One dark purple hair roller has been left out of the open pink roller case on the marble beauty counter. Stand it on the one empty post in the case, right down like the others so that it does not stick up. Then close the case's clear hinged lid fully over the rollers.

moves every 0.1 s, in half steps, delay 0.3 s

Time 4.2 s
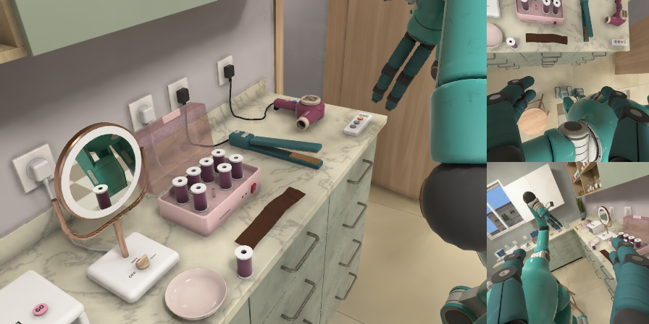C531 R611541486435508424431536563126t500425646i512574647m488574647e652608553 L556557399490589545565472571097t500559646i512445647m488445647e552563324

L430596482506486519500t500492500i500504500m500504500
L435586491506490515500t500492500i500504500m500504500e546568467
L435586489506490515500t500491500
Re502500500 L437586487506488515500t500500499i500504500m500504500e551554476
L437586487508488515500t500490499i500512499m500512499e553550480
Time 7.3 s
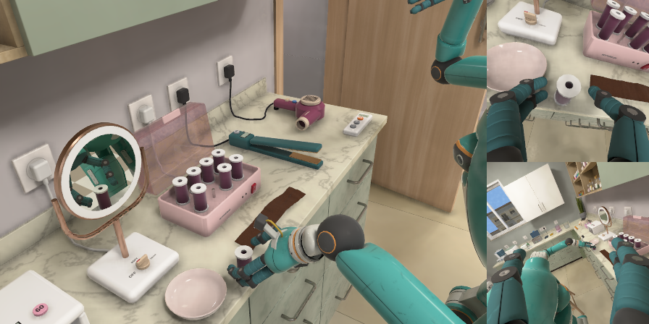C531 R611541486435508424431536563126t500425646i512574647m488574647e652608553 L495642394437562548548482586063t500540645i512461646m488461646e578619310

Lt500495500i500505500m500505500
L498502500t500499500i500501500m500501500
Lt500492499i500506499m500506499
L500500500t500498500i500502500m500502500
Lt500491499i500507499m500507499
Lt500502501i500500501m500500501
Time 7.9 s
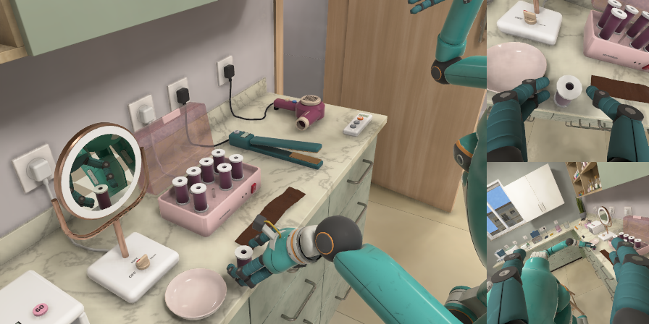C531 R611541486435508424431536563126t500425646i512574647m488574647e652608553 L494643394437562548548482586055t500536645i512464646m488464646e578619310

hold
hold
hold
hold
Lt500495500i500505500m500505500
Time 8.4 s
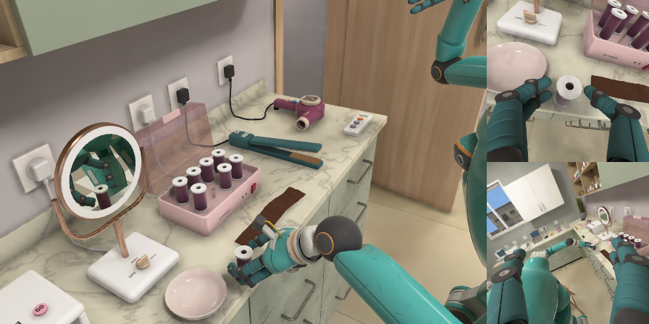C531 R611541486435508424431536563126t500425646i512574647m488574647e652608553 L494643394437562548548482586051t500535646i512467647m488467647e578619310

Lt500487500i500513500m500513500
hold
Lt500494500i500505500m500505500
Lt500494498i500504498m500505498
Lt500487495i500508497m500511496
Lt500480492i500513495m500517494
Lt500482493
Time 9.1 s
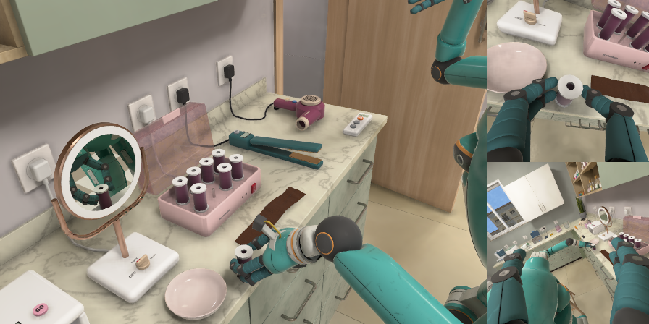C531 R611541486435508424431536563126t500425646i512574647m488574647e652608553 L494643394437562548548482586033t500526646i512477647m488475648e578619310

Lt500481493i500513496m500518494
hold
hold
L500488500
L500474502
L499454506500496500500
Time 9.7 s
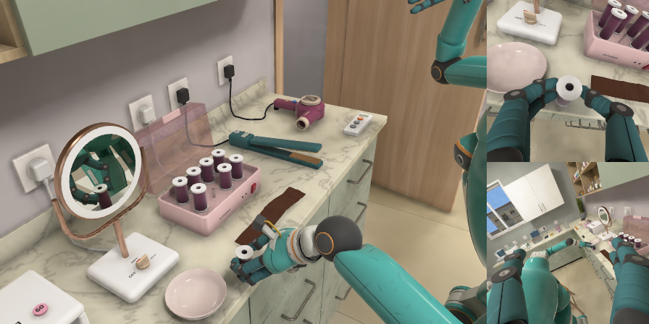C531 R611541486435508424431536563126t500425646i512574647m488574647e652608553 L494643394437562548548482586029t500523645i512479646m488476647e578619310

L497438512500492500500e467472504
L493434527500482500500e442468518
L489440543498470498500
L486448553498464498500
L486450553500464500500
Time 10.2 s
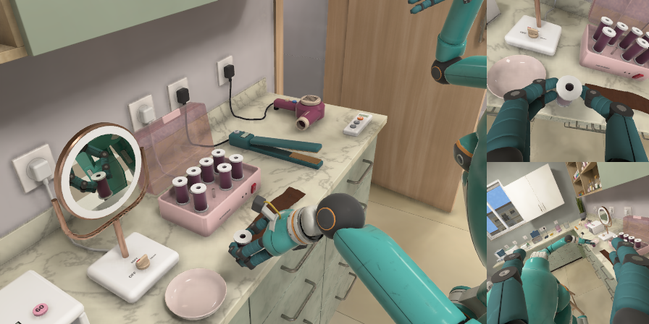C531 R611541486435508424431536563126t500425646i512574647m488574647e652608553 L493629399433562541539482590029t500523645i512479646m488476647e570613311

L489460547500468500500
L492464539500472500500e430426552
L490468537500476498500e439432556
L488474535500476498500e445452558
L488482535500478498500e448488567
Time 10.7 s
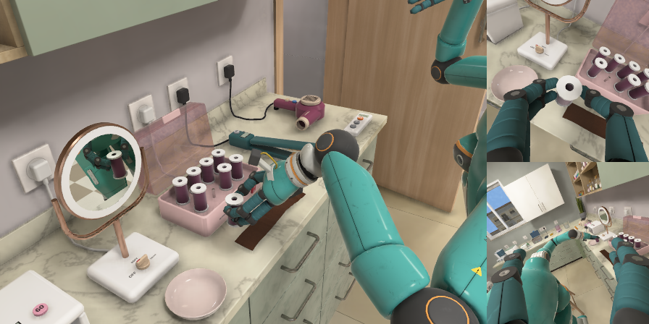C531 R611541486435508424431536563126t500425646i512574647m488574647e652608553 L490617411424563519511484598029t500523645i512479646m488476647e546597326

L490480537500478500500
L489486547500474500500
L483490560500468500500e444522619
L480496572500466498500e451500629
L479498576500464498500e460478624
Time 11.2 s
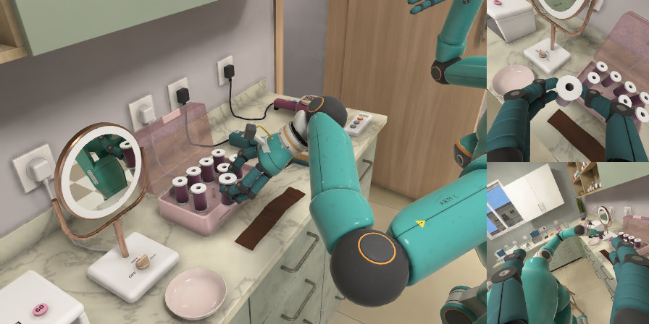C531 R611541486435508424431536563126t500425646i512574647m488574647e652608553 L487613419423563503490484598029t500523645i512479646m488476647e531595346

L481502576498466500500e471448617
L480506572498466500500e482430611
L481500564500468500500e493436600
L484502555500474498500e500456589
L490502539500482500500e503474563
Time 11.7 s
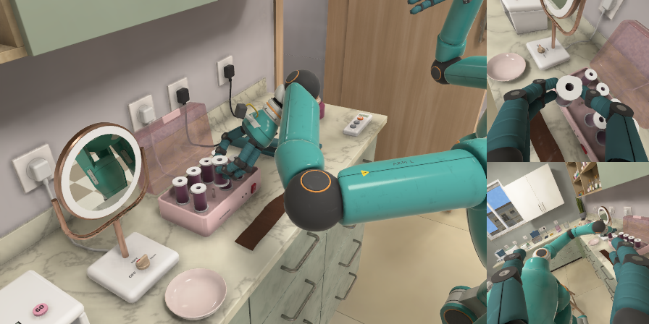C531 R611541486435508424431536563126t500425646i512574647m488574647e652607553 L481613438427564476459486590029t500523645i512479646m488476647e522587378

L493502525500488500500e503486541
L496500514e502490520
Le501488506
L500500500500500500500
L498500500e500488500
